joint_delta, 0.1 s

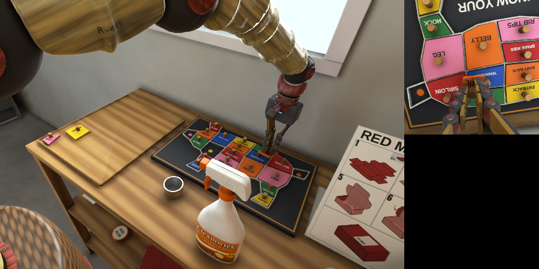R joints 6 51 19 52 1 57 -13, 805 -76 949, 0 1 -100, -11 99 1, 10. Torso joints 311. Base. Camera 216 -310 1450, 57 54 -63, 72 -69 6

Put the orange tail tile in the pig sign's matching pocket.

R541566460429495545362490 B500500500
